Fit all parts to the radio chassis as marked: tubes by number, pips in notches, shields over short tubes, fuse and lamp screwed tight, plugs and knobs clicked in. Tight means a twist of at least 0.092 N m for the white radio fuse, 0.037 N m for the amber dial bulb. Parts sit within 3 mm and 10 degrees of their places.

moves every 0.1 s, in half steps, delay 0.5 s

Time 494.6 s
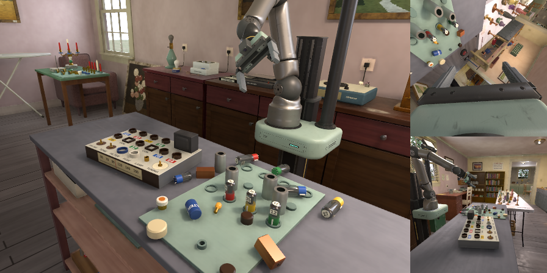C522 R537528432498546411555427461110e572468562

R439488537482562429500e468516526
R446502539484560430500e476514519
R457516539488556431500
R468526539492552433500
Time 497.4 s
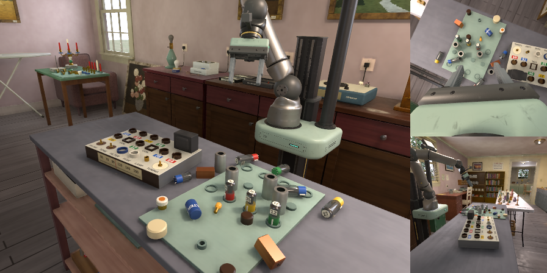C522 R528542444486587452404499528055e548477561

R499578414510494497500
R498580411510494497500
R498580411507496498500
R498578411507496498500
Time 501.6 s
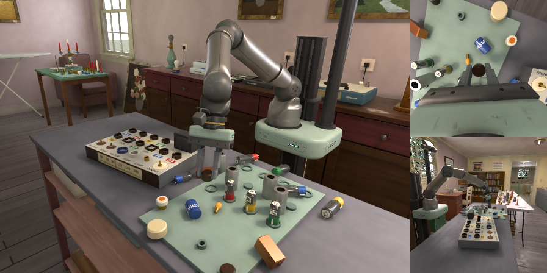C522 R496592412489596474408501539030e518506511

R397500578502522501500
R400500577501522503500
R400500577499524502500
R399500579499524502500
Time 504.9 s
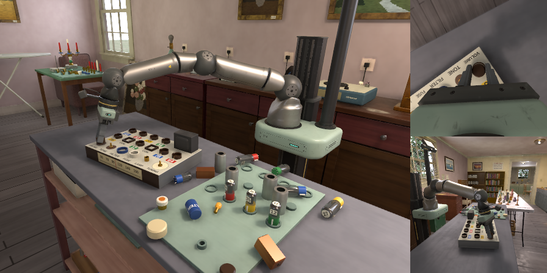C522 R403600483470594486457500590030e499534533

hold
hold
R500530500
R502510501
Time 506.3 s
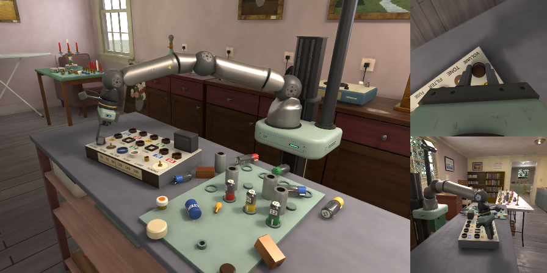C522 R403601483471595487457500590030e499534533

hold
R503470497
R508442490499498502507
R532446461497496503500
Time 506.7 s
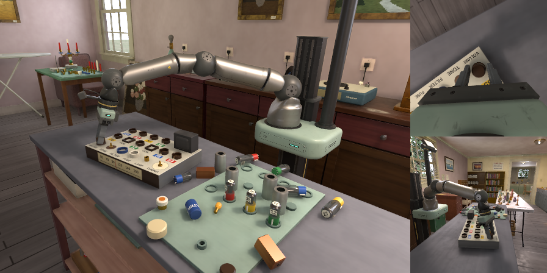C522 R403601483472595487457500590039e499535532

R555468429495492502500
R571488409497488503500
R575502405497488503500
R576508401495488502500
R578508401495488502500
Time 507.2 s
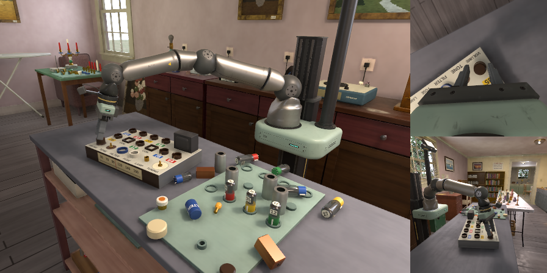C522 R406592479471595485456501590046e501528533

R578510401494490504500
R576510401494488504500
R576510403494488504500
R576510401494488504500
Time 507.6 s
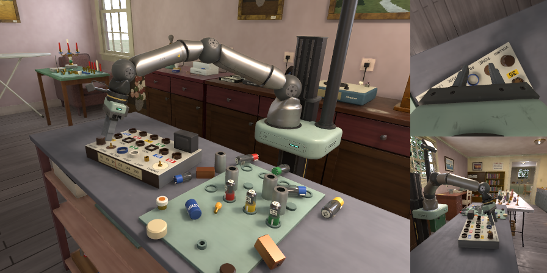C522 R420591460470594481449502586046e505519530

R578510401496488505500
R578510403496490505500
R576508403496490505500
R576508401496488505500
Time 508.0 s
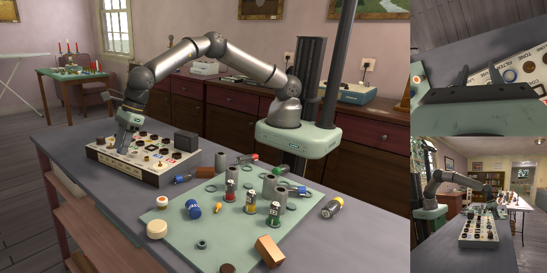C522 R437593439470592474441503581046e509515522

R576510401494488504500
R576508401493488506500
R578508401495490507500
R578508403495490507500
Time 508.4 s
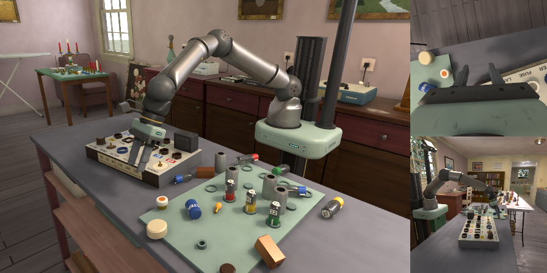C522 R455595417469589468435504576046e513514510

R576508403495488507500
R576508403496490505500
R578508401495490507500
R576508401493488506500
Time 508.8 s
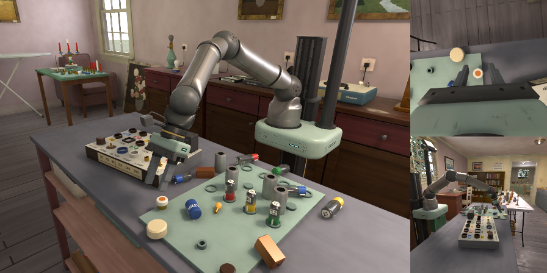C522 R472597394468587462428504569046e519516495

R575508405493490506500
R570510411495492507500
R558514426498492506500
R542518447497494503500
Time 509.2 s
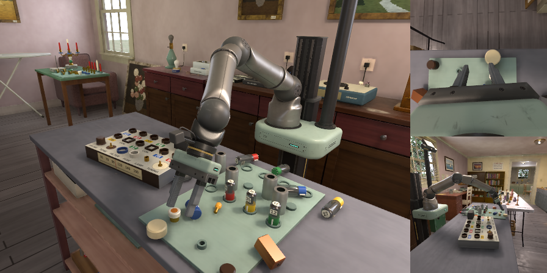C522 R490599373468584457422502563046e528522480

R521512472497496503500
hold
hold
hold
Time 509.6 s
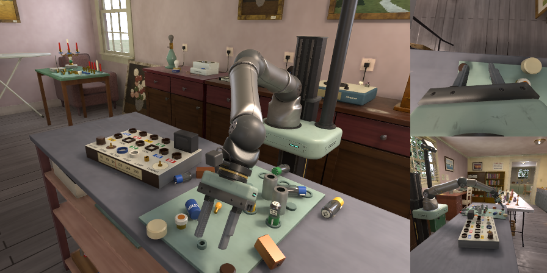C522 R506601352467581452418501557046e539532466

R499512502
R497526501
R497530501
R500524500
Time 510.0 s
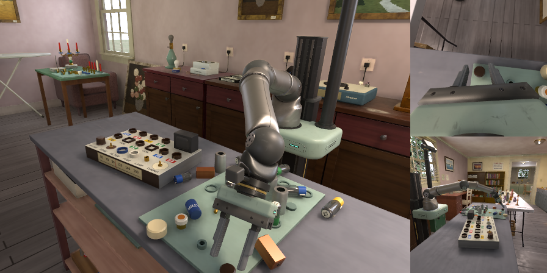C522 R510603347467580450416500555046e541535464

R500520500
R500518500
R500512500
hold
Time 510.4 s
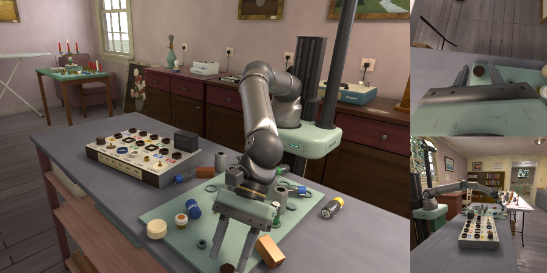C522 R509606347467580450416500555046e541537463

hold
R500500500500500500460
R500500500500500500460
R500500500500500500469
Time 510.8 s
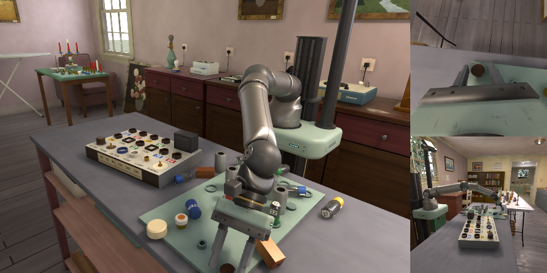C522 R509611347467580450416500555046e540538463

hold
hold
hold
R487478518500502500500
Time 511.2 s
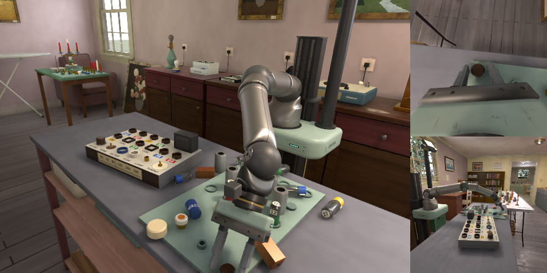C522 R509611347467580450416500555030e541539463

R470458540501506498500
R448454570501508498500e466430549
R433468590503510499500
R425474602503512499500
R424478604501514498500
R424482604501514498500
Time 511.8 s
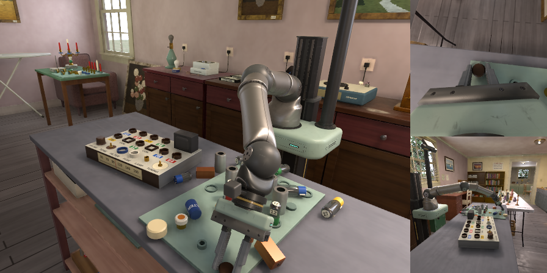C522 R507608350466580450417500556030e538533466

R421486605503512499500
R421490605502512501500
R421490605500514500500
R421490605501514498500
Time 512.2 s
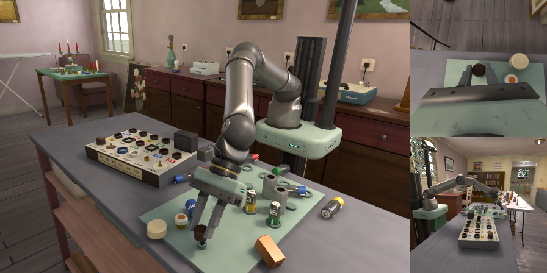C522 R492601370463580454422500563030e530517481

R421490605501514498500
R421488605500512500500
R424490604502512501500
R421490605502514501500
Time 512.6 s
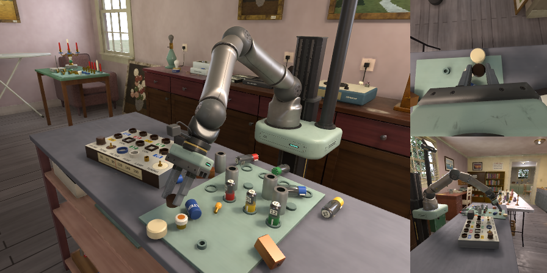C522 R475598393459581458429500570030e524508496

R422490603500514500500
R421490605499512502500
R421492605499512502500
R423492606500514500500
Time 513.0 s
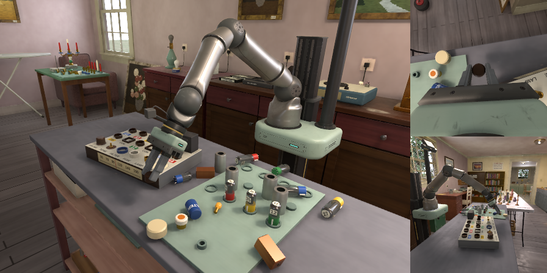C522 R457595417455581462436500577030e520503511

R421494605500514500500
R422496603499512502500
R428500599499512502500
R439502582499510502500
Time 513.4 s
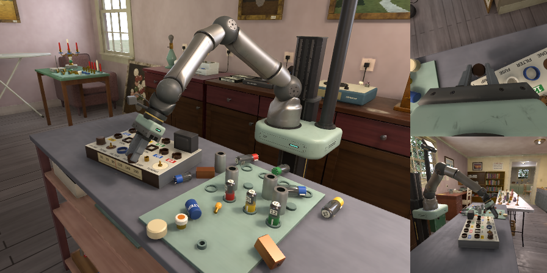C522 R440593440451581467444500583030e516502525

R453506561499508502500
R475504533
hold
R500500500
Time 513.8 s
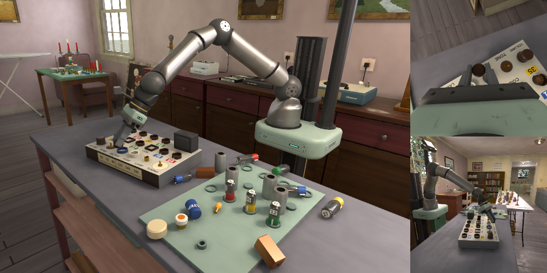C522 R423592463447580472453500588030e512506537

hold
R500502500
R501508498
R501516498
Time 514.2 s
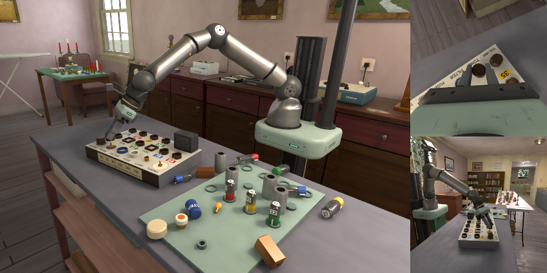C522 R414593474445580474457500590030e510508542

R501518498
R501516498
R500520500
R499524502
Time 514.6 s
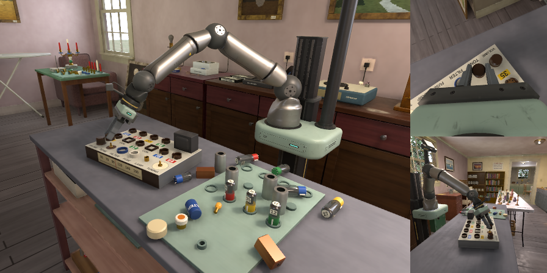C522 R414593474445580474457500590030e510508541

R498524499
hold
R500504500
hold
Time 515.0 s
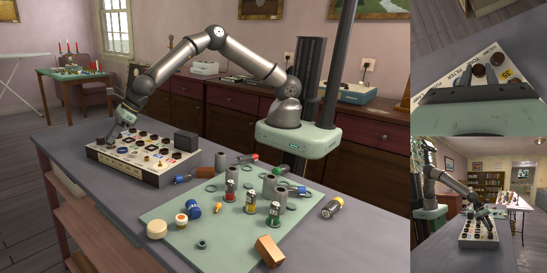C522 R414597474445579474457500590030e509510540

R500506500
R500518500
R500530500
R500540500
R500548500
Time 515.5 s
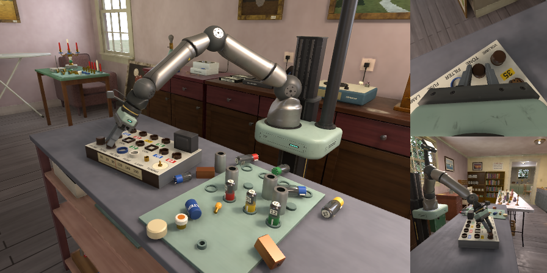C522 R414599474445579474457500590030e509510540

R500552500
R500552500
R500552500
hold
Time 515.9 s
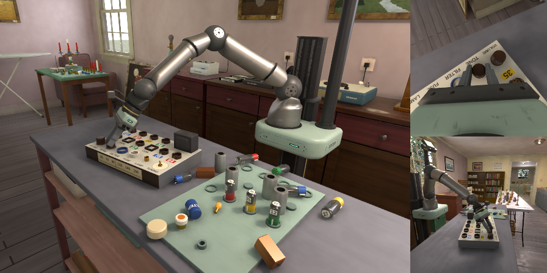C522 R414599474444578473457500590030e509510539

hold
R500530500
R500512500
R500504500
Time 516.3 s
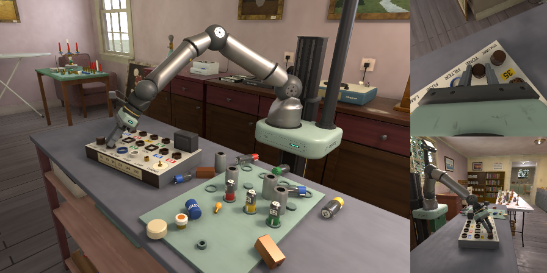C522 R414599474443577473457500590030e509510538

R500500500
R500498500
hold
hold
R500498500501500498510
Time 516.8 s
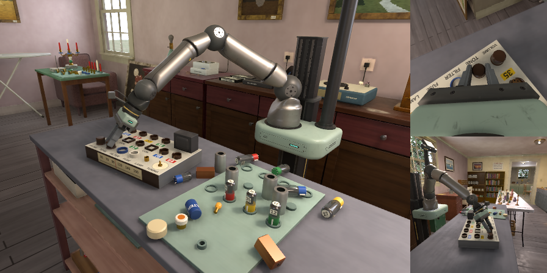C522 R414599474444579474457500590030e509510539

hold
hold
hold
hold
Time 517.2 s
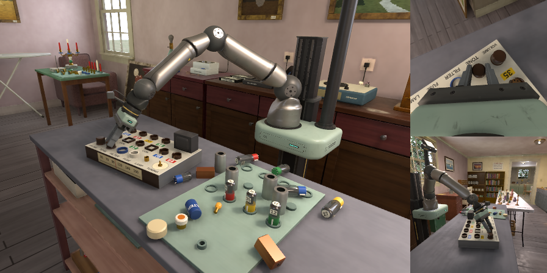C522 R414600474445579474457500590030e509510540

hold
R501472496
R507446488500500500522
R525450458500498500500
R544472425501496498500
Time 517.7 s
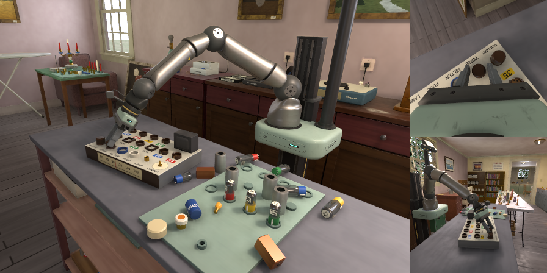C522 R414599474446580474457500590040e509511540

R554490403501496496500
R558502398501498496500
R559512396501496496500
R562514395503496497500
